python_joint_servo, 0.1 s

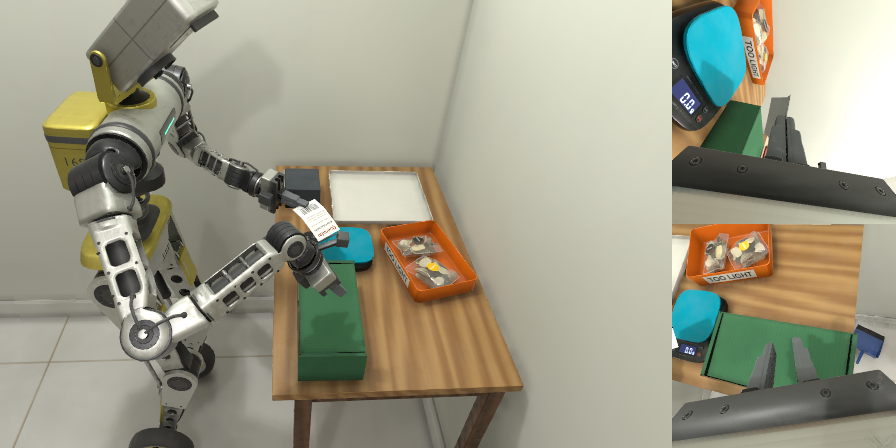R joints 31 47 -27 113 -127 78 11, 501 -228 181, 51 26 -82, 45 -89 0, 23. L joints -9 32 -38 127 -41 -28 -34, 410 77 165, 91 -41 -11, 7 -9 99, 0. Torso joints 468. Base. Camera 452 -982 971, 4 77 -63, 100 1 7
right.servo_j([0.538, 0.828, -0.475, 1.971, -2.219, 1.360, 0.189])
right.gripper.move(0.023)
left.servo_j([-0.163, 0.566, -0.656, 2.221, -0.708, -0.483, -0.595])
left.gripper.move(0.000)
torso.move(0.468)
base.move(0.000, 0.000, 0.000)

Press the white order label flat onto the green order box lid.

right.servo_j([0.537, 0.828, -0.475, 1.971, -2.218, 1.359, 0.188])
left.servo_j([0.093, 0.619, -0.827, 2.166, -0.472, -0.484, -0.679])
